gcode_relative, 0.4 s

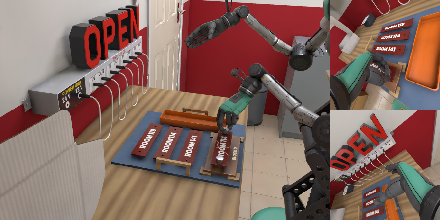R 557 -177 318, 29 87 -39, 86 -42 -31, 96, tips 15 -12 123, 21 106 124, 4 106 125, -13 107 122, -28 104 102. L 392 75 70, 1 0 -100, -70 -71 -1, 17, tips 16 -30 124, 24 -63 126, 6 -61 125, -10 -43 56, -22 -42 51. Base. Camera 360 1084 633, 23 -86 -45, -96 -26 2

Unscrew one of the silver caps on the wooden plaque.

T2 G91 G1 X-0.1 Y0.1 Z2.0 A0.0 B0.0 C0.0 S8.4
T2 M100 (thumb) -1.7 5.0 1.4
T2 M100 (index) 0.2 -3.8 0.8
T2 M100 (middle) -0.8 -2.6 1.0
